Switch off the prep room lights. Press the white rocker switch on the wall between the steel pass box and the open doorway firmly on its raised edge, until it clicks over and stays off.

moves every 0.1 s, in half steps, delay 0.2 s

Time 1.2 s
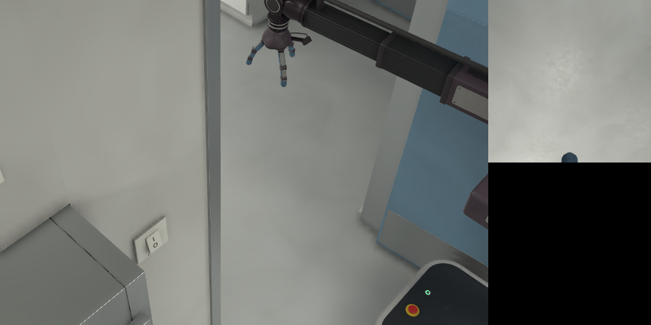C549 R530846654500600500432500426142t500418647i571541647m429541647e550785638

hold
Rt500508503i497498502m503498502
Rt500537510i482492507m517490507
Rt500568507i463482510m536479510
Rt500589489i452477507m546473507
Rt500575476i458479502m541476502
Rt500543479i474487499m525485499
Ri491496499m508495499
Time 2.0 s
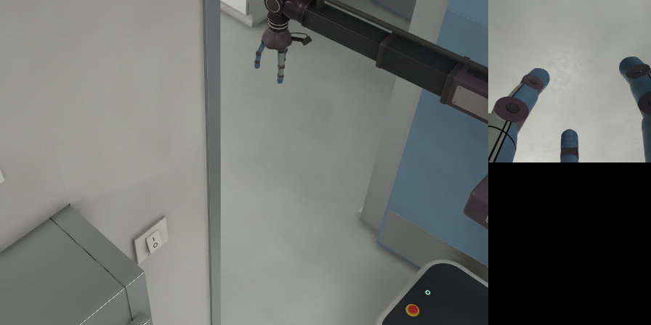C549 R530846654500600500432500426054t500487655i539526657m460523657e550785638

Rt500505496i501500500m498501500
Rt500499500i495495492m506497492
Rt500481510i496494474m506497474
Rt500472514i498495458m504498458
Rt500476510i508502463m493504463
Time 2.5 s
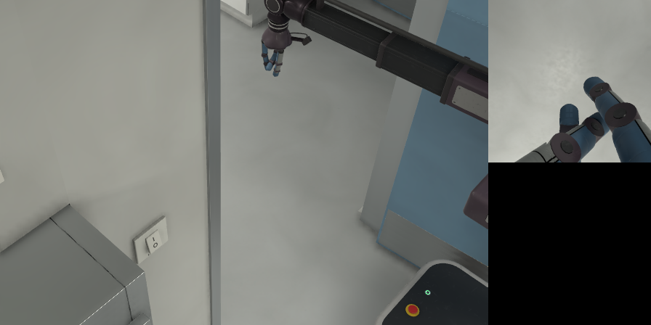C549 R530846653500600500432500426029t500530633i514512655m484509655e550785638

Rt500481509i505504476
Rt500489505i503503492m498503492
Ri502501497m498502497
Rm499501498
R499500485502502499500t500499500
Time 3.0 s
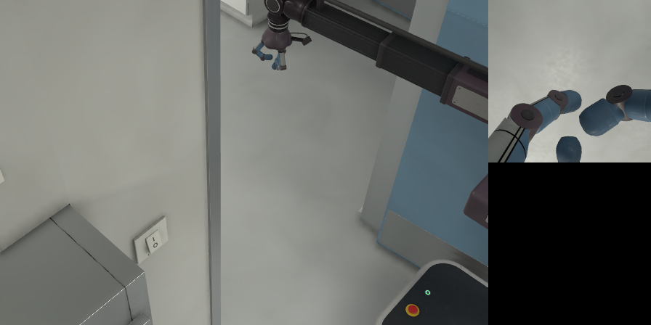C549 R530846653500600500432500426009t500502646i516509610m484509610e550785638

R496500462507508496500
R492498425513514495500
R489496393520520492500
R489494368526524493500
R490492356527524495500
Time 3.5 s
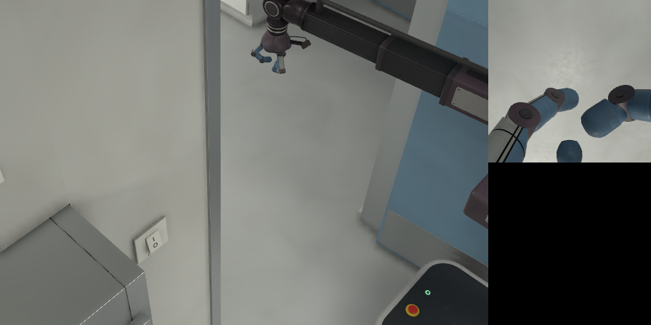C549 R530846649502600503430503429009t500500647i516509609m483509608e549785632

R492490353529524498500
R495488353528520501500
R498488354529520503500
R498486354528518506500
R498484354527516508500
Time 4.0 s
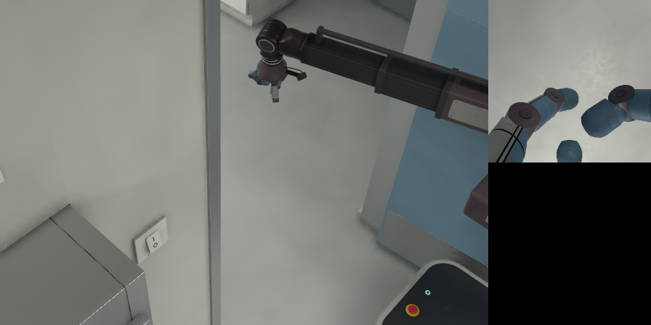C549 R528845620507597522419518444009t500500647i516509609m483509608e546785597

R499482356526514511500
R500480355525512514500
R500478355525510516500
R500478355524508519500
R499476356523508522500
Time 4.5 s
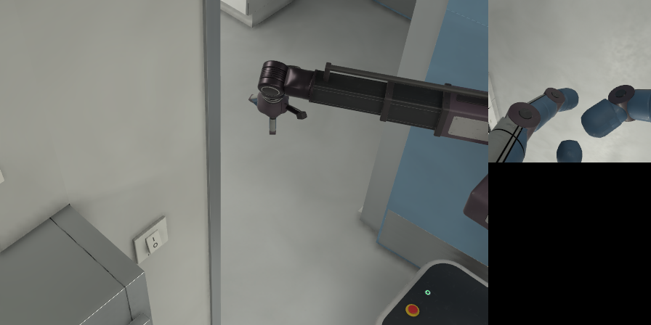C549 R527841590505591540412523458009t500500647i516509609m483509608e549785560

R499476356522506525500
R497476357520506526500
R497474357518504526500
R496472360518504529500
R496472360517502532500
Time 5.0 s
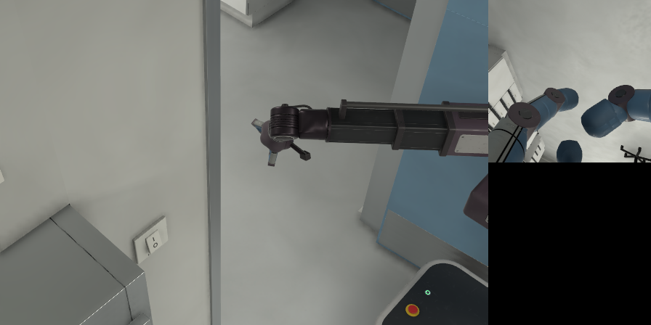C549 R526836560494583555407515466009t500500647i516509609m483509608e555785527

R493470359515502533500
R492470360513500534500
R487468360510500536500
R486466363508500537500
R484466362506500537500
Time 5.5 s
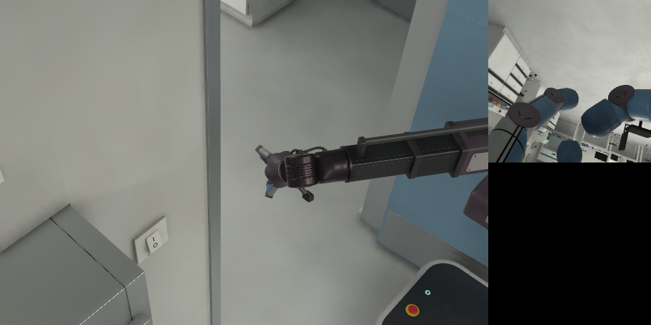C549 R524829531477572565405498469009t500500647i516509609m483509608e563785497

R482464363503500537500
R477464363502500538500
R474464365501500540500
R470464366501500540500
R466462367499500541500
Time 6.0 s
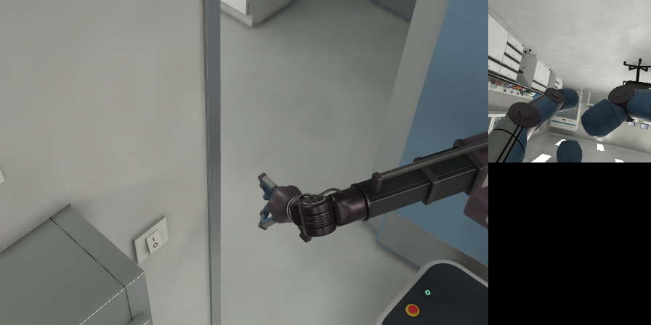C549 R520822502460561568409475469009t500500647i516509609m483509608e568784470

R462460368496500540500
R458460368495500541500
R453460371494500539500
R445460375492502540500
R440458378492502540500
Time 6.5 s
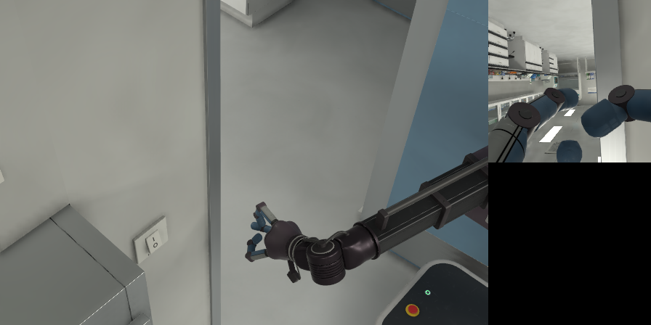C549 R512814474444547568420449469009t500500647i516509609m483509608e568785446

R433458382489502540500
R428458384489502540500
R426462394490502537500
R429466408493502533500
R440474430493502526500
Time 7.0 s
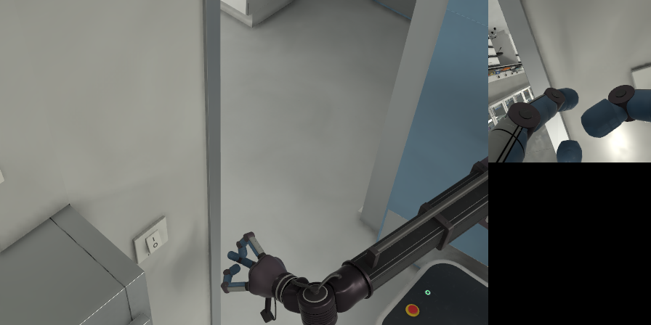C549 R499805448433533567438426475009t500500647i516509609m483509608e560784423

R453478450494500519500
R471486470497500511500
R485492485498500505500
R495496496
hold
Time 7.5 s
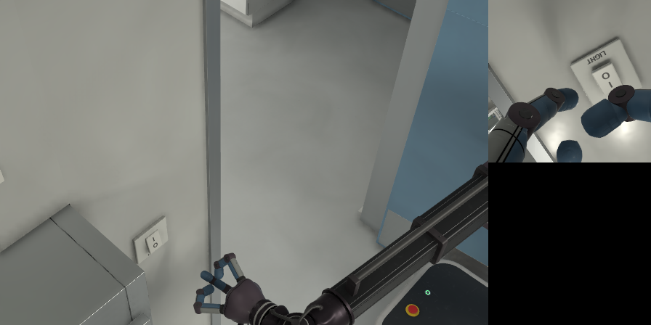C549 R487799434429524566452415479009t500500647i516509609m483509608e550785409

hold
hold
R496498502
R480494506501500502500
R459488513503500505500
R431484527505500506500
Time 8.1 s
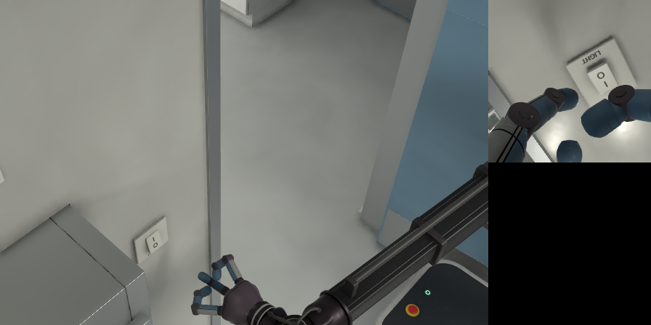C549 R486799433429523566453414479009t500500647i516509609m483509608e549785408

R414482539505500506500
R412484544505500506500
R424488545
R444492539
R460496535
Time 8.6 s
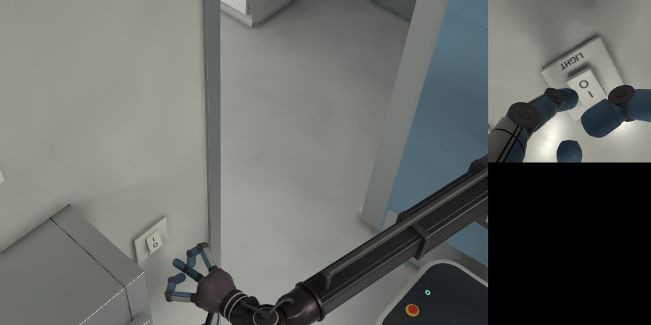C549 R472796440428518567456413476009t500500647i516509609m483509608e537785412

R471498527
R479498520498500501500
R483500516
R488498511
R489498510
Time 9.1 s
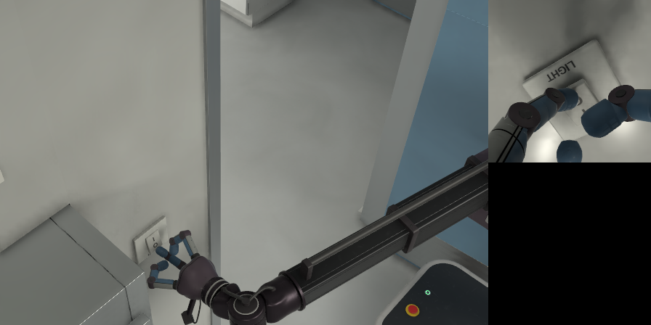C549 R464795446428517567457413476009t500500647i516509609m483509608e529785418

R492498506
hold
hold
R511500490
R531500473t500501500
R561500445502498499500
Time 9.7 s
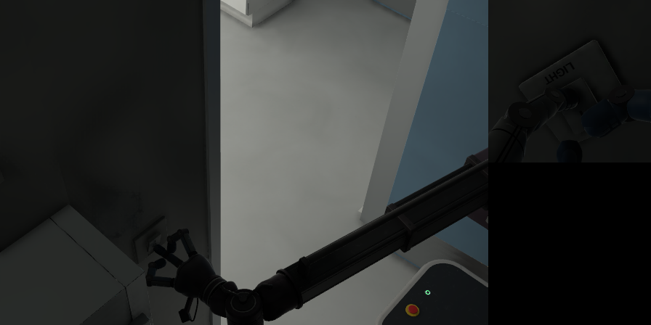C549 R463795447428517567457413477010t500500647i516509609m483509608e528785419

R584498424
R591498420
R584500424501500497500
R566500440
R547500457
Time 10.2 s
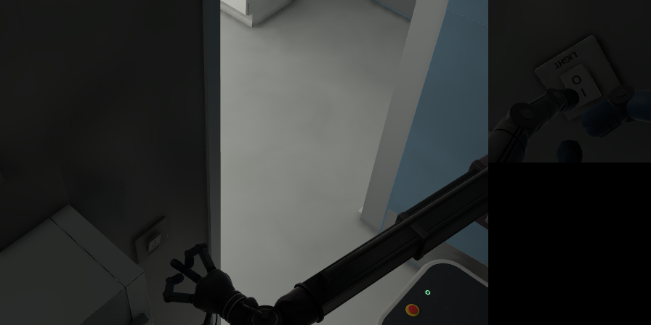C549 R474795436428517567457413475010t500500647i516509609m483509608e539785410

R528500476
hold
hold
R500498500
hold
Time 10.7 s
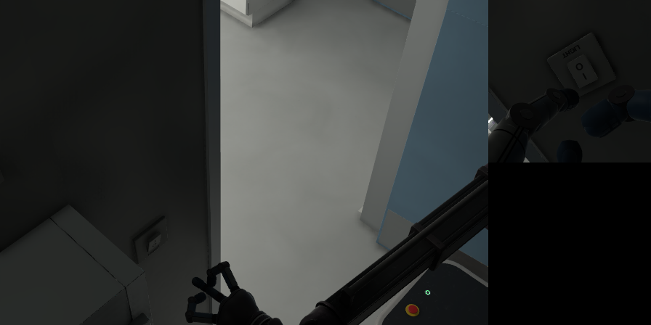C549 R484795427428517567456413475010t500501647i516509609m483509608e547785403

R500498500502500499500
hold
hold
hold
hold
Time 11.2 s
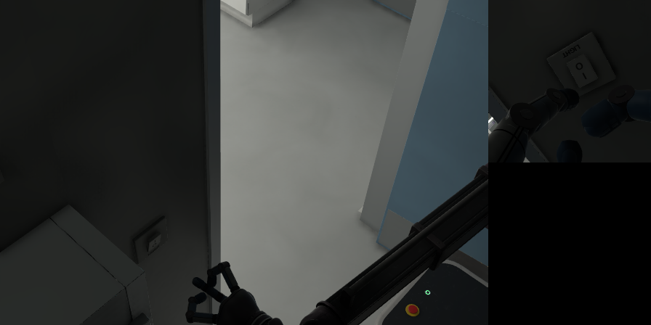C549 R484795427428517567456414475010t500501647i516509609m483509608e547784402

hold
hold
hold
hold
hold
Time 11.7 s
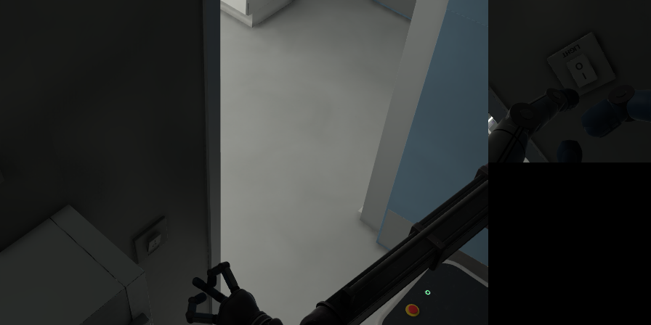C549 R484795427428517567456414475010t500501647i516509609m483509608e547784402

hold
hold
hold
hold
hold
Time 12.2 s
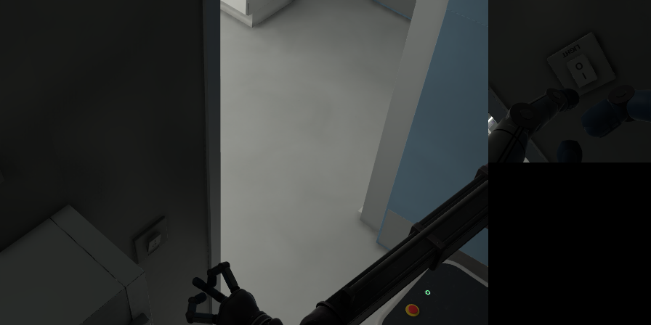C549 R484795427428517567456414475010t500501647i516509609m483509608e547784402

done
